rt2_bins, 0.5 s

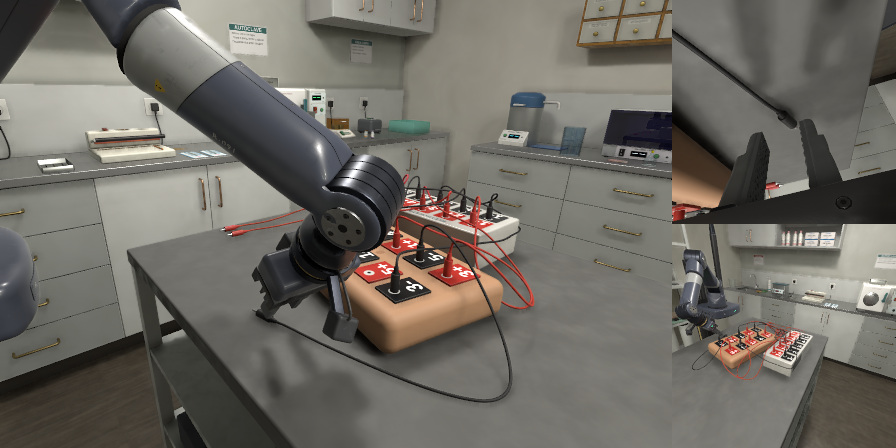R 421 -306 900, 1 64 -77, -100 1 0, 29. Base. Camera 190 -686 1170, 61 72 -34, 77 -64 2

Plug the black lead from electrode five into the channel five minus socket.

0 129 157 109 128 128 128 189 128 128 128
